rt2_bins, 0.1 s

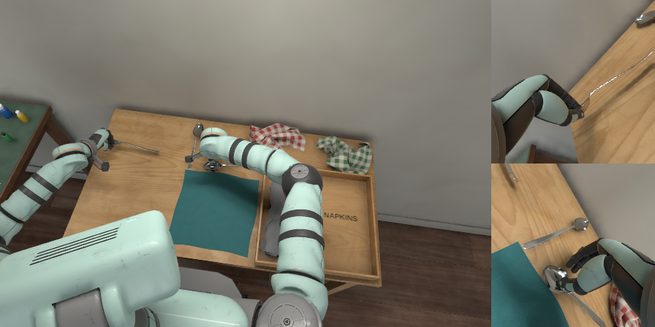R 548 14 45, -20 -6 -98, 93 29 -21, 19, tips 13 24 104, 18 56 105, 4 56 105. L 544 351 62, 26 -1 -97, -97 3 -26, 0, tips 12 -33 104, 14 -43 105, 3 -44 104. Base. Camera 52 -138 985, 47 3 -88, 14 -99 3

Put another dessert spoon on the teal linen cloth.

0 129 128 126 128 126 127 193 128 128 128 128 128 128 128 128 128 128 128 128 128 128 128 255 128 128 128 128 128 128 128 128 128 128 128 128
